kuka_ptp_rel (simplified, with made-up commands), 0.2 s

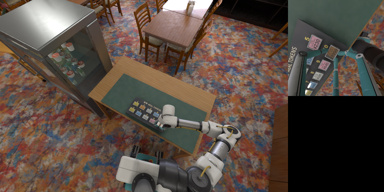R joints 65 42 -92 134 68 -84 -70, 361 -50 65, -8 10 -99, -95 29 11, 31, tips 0 -38 201, 11 6 200, -13 7 200. Torso joints 420. Base. Camera 48 8 1128, 47 11 -88, 23 -97 0

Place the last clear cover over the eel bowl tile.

PTP_REL {A1 0.04, A2 -2.35, A3 -2.16, A4 0.50, A5 -3.82, A6 -3.07, A7 3.47}
GRIP(16.4)
